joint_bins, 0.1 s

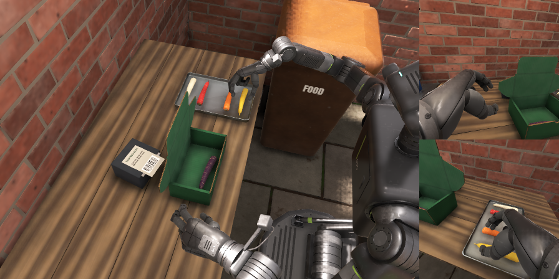R joints 22 64 0 114 78 -65 33, 486 -312 83, 5 50 -86, 100 0 6, 47, tips 15 15 124, 24 78 126, 6 78 125, -10 40 66, -22 39 59. L joints 32 31 14 127 56 -76 38, 512 241 199, 42 -64 -64, -89 -16 -42, 40, tips 15 -19 124, 24 -74 126, 6 -75 125, -10 -40 66, -21 -39 59. Torso joints 189. Base. Camera 417 543 935, 13 -58 -80, -97 -25 3

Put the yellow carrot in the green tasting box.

119 127 137 123 133 131 117 125 128 128 128 128 128 128 128 128 128 128 128 128 128 128 128 128 128 128 128 128 128 128 106 128 128 128 128 128 128 128 128 128 128 128 128 128 128 128 128 128 128 128
